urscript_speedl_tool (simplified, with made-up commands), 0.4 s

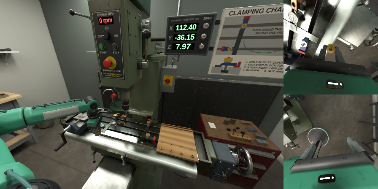R 539 171 -29, 0 100 0, 85 0 -53, 110. L -282 491 513, 1 100 0, 1 0 -100, 29. Base. Head 32 24. Camera 551, 0 41 91, 100 0 0

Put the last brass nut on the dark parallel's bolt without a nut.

right: speedl(in_tool([0.002, -0.002, 0.000, 0.00, 0.00, 0.00]), a=5)
right: rq_move(0)
left: speedl(in_tool([-0.089, -0.177, 0.001, -0.01, 0.00, -0.38]), a=5)
left: rq_move(255)
set_base([0.000, 0.000, 0.000])
set_head([0.00, 0.00])
